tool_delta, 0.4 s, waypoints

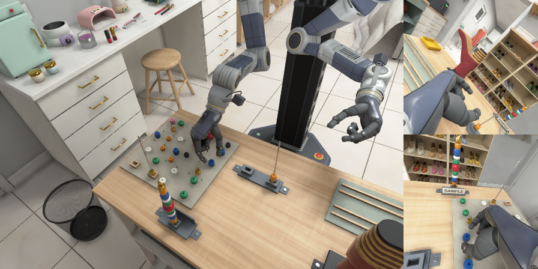R -28 602 504, 17 93 -33, -89 0 -45, 19, tips 15 23 124, 15 71 125, 7 44 74, -10 40 66, -21 39 59. L 302 480 456, -93 18 -32, -32 0 95, 21, tips 15 -21 125, 15 -72 125, 6 -44 74, -10 -40 66, -22 -39 60. Base. Camera 652, -7 71 70, 100 9 0

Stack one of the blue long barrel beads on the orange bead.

R492503523500500500499t500501500i500500500m500500499r500500500l500500499 L500500500500500500501t500500500i500500500m500500499l500500500 B500500500
